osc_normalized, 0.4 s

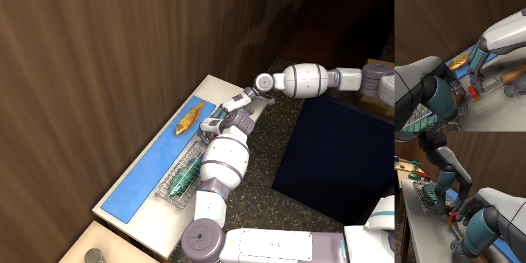R 758 -59 49, -4 47 -88, 53 76 38, 45, tips 21 25 153, 34 91 155, 9 91 154. L 753 29 54, 1 -5 -100, -99 -15 0, 12, tips 22 -40 153, 30 -73 154, 6 -72 154. Base. Camera 260 701 1167, 40 -47 -79, -75 -66 1

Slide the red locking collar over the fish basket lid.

[0.026, -0.222, 0.266, 0.000, 0.000, 0.000, 0.23, 0.000, 0.000, 0.000, -0.007, -0.018, -0.005, 0.000, 0.000, 0.000, -0.001, -0.001, 0.012, 0.000, 0.000, 0.000, 0.72, -0.001, 0.032, 0.005, 0.001, -0.025, 0.002, -0.001, -0.023, 0.003, 0.000, 0.000, 0.000]
